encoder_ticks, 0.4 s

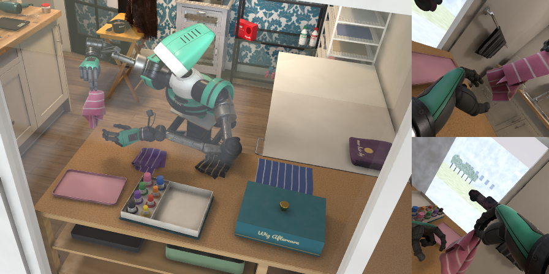R joints 140 46 -83 89 102 -50 10, 641 -70 1145, 39 35 -85, 64 56 52, 0, tips 15 42 122, 23 52 124, 7 52 124, -10 43 56, -22 41 51. L joints 76 46 -51 110 65 -25 91, 624 -7 956, 4 -99 -14, -100 -4 0, 50, tips 15 -15 125, 24 -79 125, 6 -79 125, -10 -40 66, -21 -39 60. Torso joints 89. Base. Camera 1556 1143 1993, -67 -46 -59, -60 79 7
3647,2567,1101,3059,3209,1482,2163,0,15,42,122,23,52,124,7,52,124,-10,43,56,-22,41,51,2914,2575,1467,3305,2791,1760,3082,50,15,-15,125,24,-79,125,6,-79,125,-10,-40,66,-21,-39,60,89,0,0,2048

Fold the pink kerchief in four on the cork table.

3648,2567,1102,3059,3210,1481,2163,0,17,56,116,22,46,122,6,46,121,-10,43,56,-21,41,52,3000,2615,1364,3306,2777,1815,3153,50,15,-14,125,24,-79,125,6,-79,125,-10,-40,66,-21,-39,59,88,0,0,2048
